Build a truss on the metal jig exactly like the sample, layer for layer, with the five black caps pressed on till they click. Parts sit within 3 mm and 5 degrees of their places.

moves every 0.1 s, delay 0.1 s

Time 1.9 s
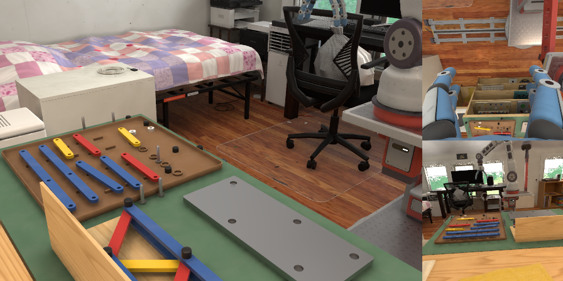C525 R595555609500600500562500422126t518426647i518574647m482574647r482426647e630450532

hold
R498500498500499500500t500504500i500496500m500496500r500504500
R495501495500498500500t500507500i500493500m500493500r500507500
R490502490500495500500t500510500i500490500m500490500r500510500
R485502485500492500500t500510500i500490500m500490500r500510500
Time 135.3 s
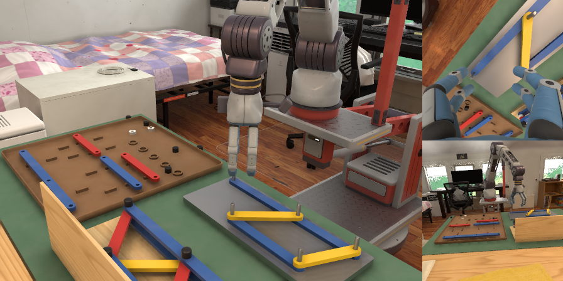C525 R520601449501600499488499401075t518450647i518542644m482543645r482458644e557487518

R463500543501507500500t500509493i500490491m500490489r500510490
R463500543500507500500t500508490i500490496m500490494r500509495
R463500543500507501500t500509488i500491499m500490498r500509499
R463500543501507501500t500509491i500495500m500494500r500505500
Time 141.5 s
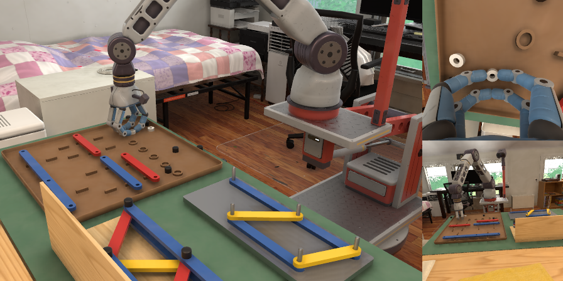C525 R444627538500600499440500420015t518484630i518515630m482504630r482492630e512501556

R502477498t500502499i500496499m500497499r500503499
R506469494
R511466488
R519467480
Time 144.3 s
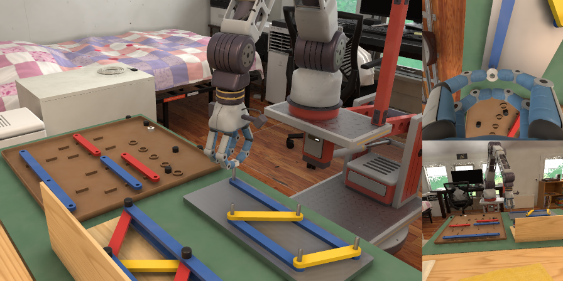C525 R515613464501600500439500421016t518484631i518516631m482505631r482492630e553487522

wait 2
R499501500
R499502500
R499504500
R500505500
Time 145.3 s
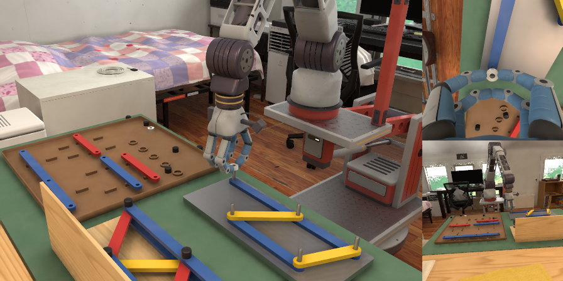C525 R515616464501600500439500421016t518484631i518516631m482505631r482492630e552488521

R500506500
R500506500
R500506500
R500506500
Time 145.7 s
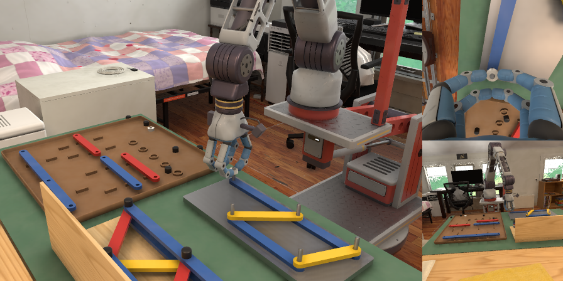C525 R515619463501600500439500421016t518484631i518516631m482505631r482492630e551489519

R500506500
R500506500
R500506500
R500506500
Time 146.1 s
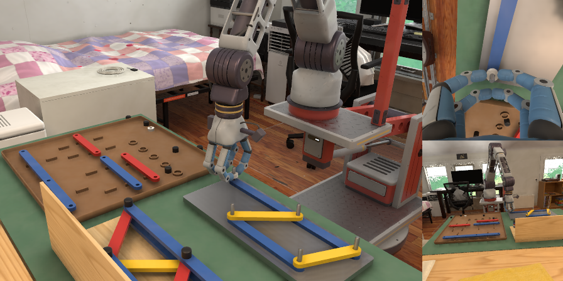C525 R515621463501600500439500421016t518484631i518516631m482505631r482492630e550490518

R500506500
R500505500
R500504500
R500500500
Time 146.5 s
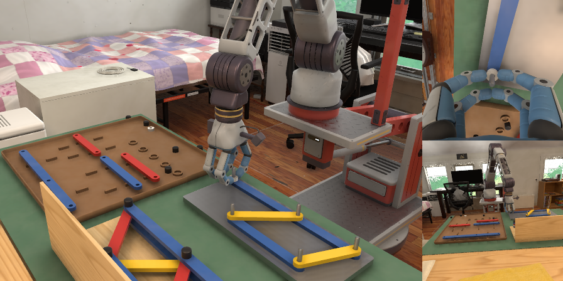C525 R515623463501600500439500421016t518484630i518515630m482505631r482492630e550491517

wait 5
Ri500497499m500497499r500503499
Rt500501500i500499500m500499500r500501500
Rt500499500i500501500m500501500r500499500
hold
Rt500499500i500501500
Rt500499500i500501500m500501500r500499500
Rt500496500i500503500m500503500r500497500
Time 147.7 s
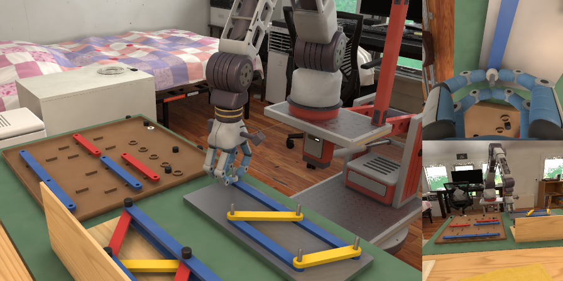C525 R515623463501600500439500421018t518482631i518517631m482506631r482491631e550491517

Rt500494500i500507500m500509500r500491500
Rt500493500i500508500m500514500r500488500
Rt500497500i500505500m500514500r500490500
Rt500500499
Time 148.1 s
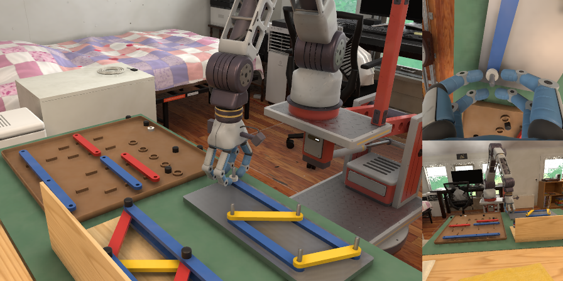C525 R515623463501600500439500421032t518476631i518524631m482516631r482482631e550491517

Rt500502500i500499500
Ri500498500
hold
hold
hold
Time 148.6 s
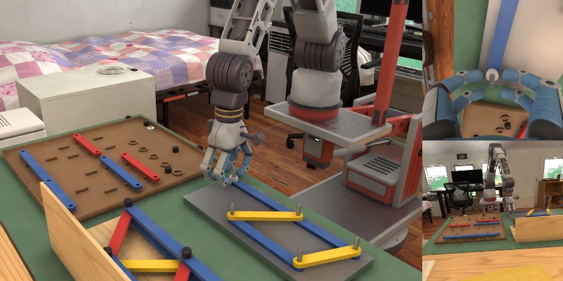C525 R515623463501600500439500421029t518477631i518523631m482523631r482478631e550491517

R500496500i500499499m500498499r500501499
R500491500t500503499i500495498m500495498r500505498
R500485501500501500500t500501500i500499500m500498500r500501500
R499481503501503501500t500502499i500497499m500497499r500503499
R495482508501506502500t500505498i500493497m500493497r500507497
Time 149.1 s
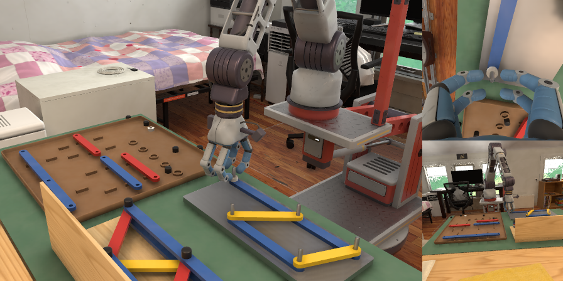C525 R515619464501600500439500421025t518479630i518520630m482520630r482481630e551490519

R490486515502510502500t500500501i500500501m500501501r500499501
R485490524503514502500t500499501
R481492529503516503500i500504502m500504502
R480494533504517503500
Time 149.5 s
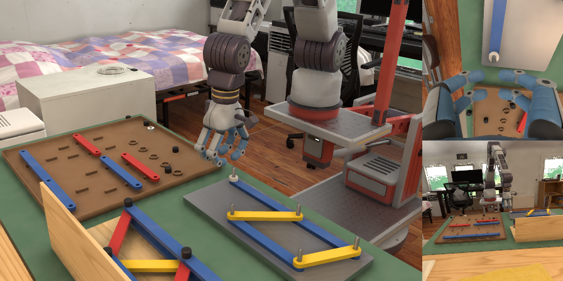C525 R510612471498600503426500432023t518480631i518519630m482519631r482481630e552485526

R479496534504518503500
R479497533504518503500
R479499533505517503500
R479500533505517502500
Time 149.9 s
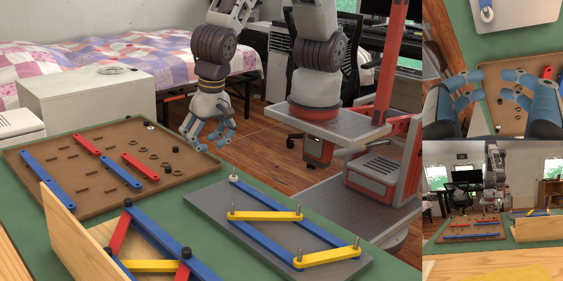C525 R502611484495600508413500451025t518479631i518520630m482520631r482480631e550484530

R479499533505518502500
R479499533505518502500
R479500533505518501500
R479501534505517501500
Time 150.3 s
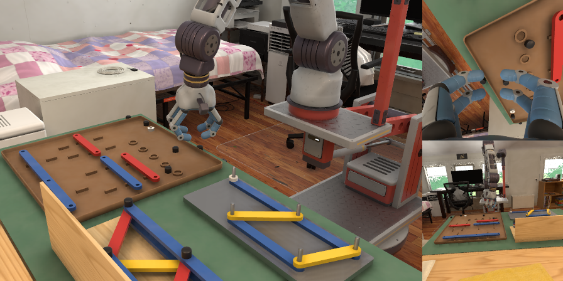C525 R493611500496598518403500478025t518479631i518520630m482520631r482480631e544484535

R479501534505517501500
R479500533505518501500
R478500533505518500500
R478500533505518500500
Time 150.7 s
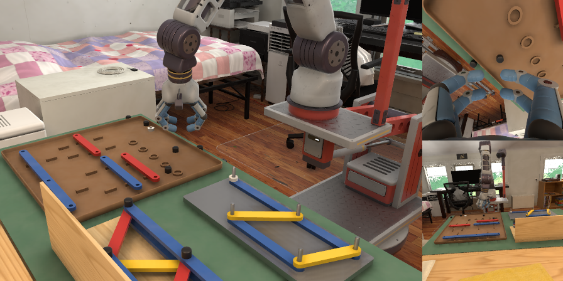C525 R485611513501597524400501500025t518479631i518520630m482520631r482480631e539485538

R478502534506517499500
R478502534505517499500
R478503534505517499500
R479504534505518499500
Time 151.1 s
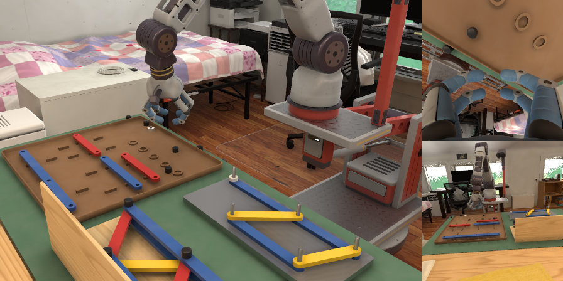C525 R476611527509595529403501526025t518479631i518520630m482520631r482480631e531488543

R479505532505518498500
R480507530505516498500
R482510527504514498500
R488513520503512499500
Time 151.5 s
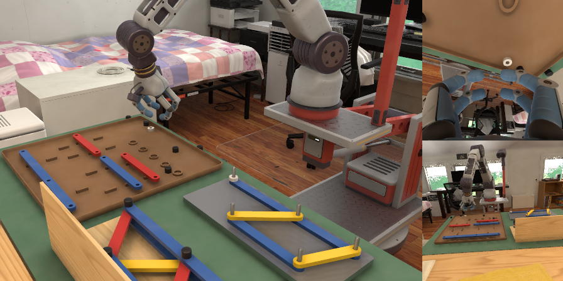C525 R468613541519593532413501550025t518479631i518520630m482520631r482480631e522494548

R493515512502509499500
R497513504
R499509501
R500505500
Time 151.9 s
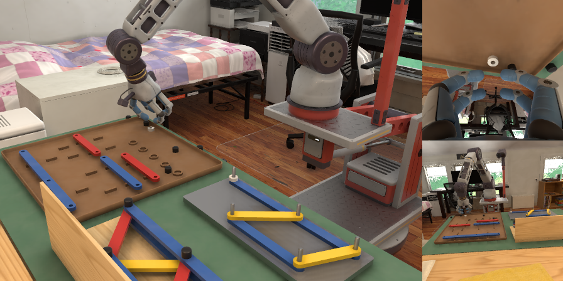C525 R464619547525591532420501561025t518479631i518520630m482520631r482480631e515499550

R500502500
hold
hold
hold
R499504499
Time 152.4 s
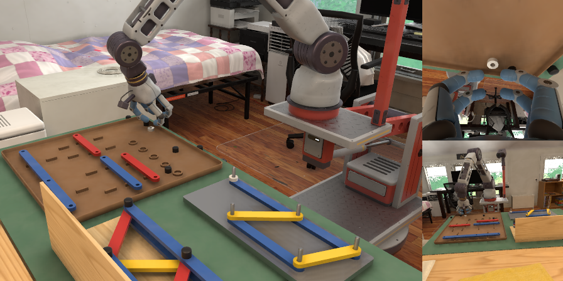C525 R464620547525591532420501560025t518479631i518520630m482520631r482480631e515500550

R499508499
R499511500
R500511500
R500510500
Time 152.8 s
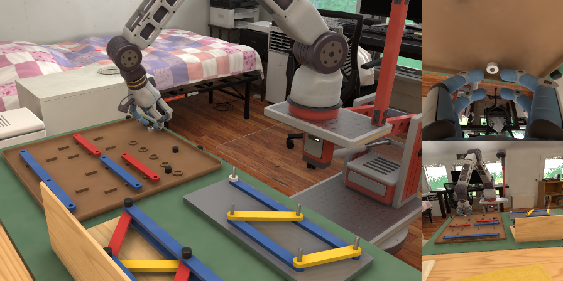C525 R464623547525591532420501560025t518479631i518520630m482520631r482480631e513501549

R500507500
R500504500
hold
Ri500501501
hold
Rt500502501i500500501m500498500r500502500
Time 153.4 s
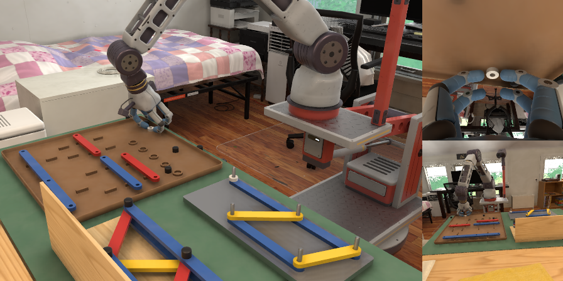C525 R464625547525592532420501560024t518480630i518520630m482520631r482480631e512503549

R500501500t500505501i500496501m500495500r500505500
Rr500505500
Ri500496501m500495500r500505500
Rt500499501i500499501m500495500r500505500
R500500500t500497500i500501500m500495500r500505500
